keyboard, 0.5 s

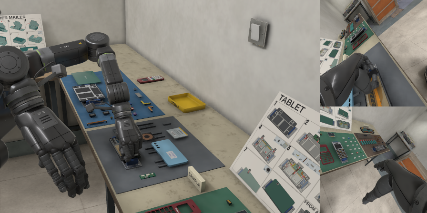R -183 394 537, 0 100 0, 82 1 -58, 96, tips 15 -12 123, 21 106 124, 4 106 125, -13 107 122, -28 104 102. L -103 627 941, 1 100 0, -40 0 92, 6, tips 18 -32 106, 18 -61 108, 6 -43 71, -10 -40 63, -21 -39 57. Base. Camera 647, 1 42 91, 100 -2 0

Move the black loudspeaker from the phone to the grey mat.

L> d1 r6 x4 middle 0 0 -2 ring 0 -1 -1 little 0 -1 -1
